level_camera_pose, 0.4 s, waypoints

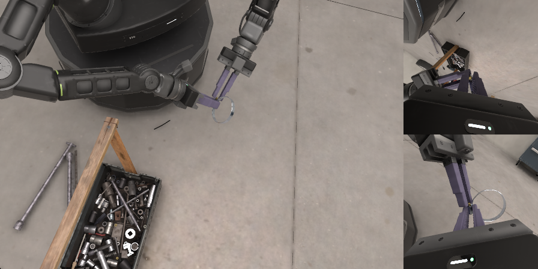R 135 918 498, 79 61 8, 46 -50 -73, 13. L 151 912 524, -40 62 -68, 92 26 -31, 12. Camera 1178, 10 92 39, 99 -11 0
R534729374579561508546450427013 L538728381460562432592526469012

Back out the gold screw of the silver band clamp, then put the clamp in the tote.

R534729375579561508546450427000 L538728381460562432591530473000
